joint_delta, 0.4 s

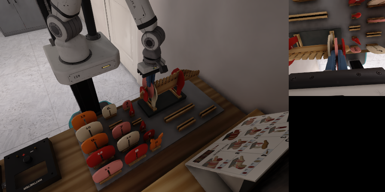R joints -32 26 124 0 30 33, 423 223 980, 0 0 -100, -1 -100 0, 5. Torso joints 591. Base. Camera 853 -107 1495, -55 38 -74, 55 84 3

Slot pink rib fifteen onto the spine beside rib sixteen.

R500541504500455501495 B500500500
